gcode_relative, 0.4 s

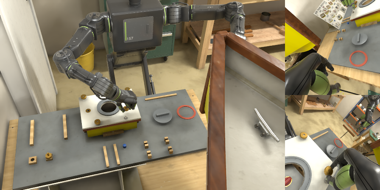R 522 -157 161, -1 0 -100, -25 97 0, 8, tips 15 30 124, 15 62 125, 7 45 63, -10 43 56, -22 41 51. L 498 296 191, 1 0 -100, -68 73 -1, 22, tips 15 -21 124, 15 -73 125, 7 -43 74, -10 -40 66, -21 -39 60. Base. Camera 1373 -308 1095, -69 18 -70, 25 97 1

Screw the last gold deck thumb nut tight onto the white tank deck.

T1 G91 G1 X22.2 Y-5.9 Z-7.0 A0.3 B-0.3 C0.4 S0.0
T2 G91 G1 X0.0 Y0.0 Z0.0 A0.0 B0.0 C0.0 S21.9
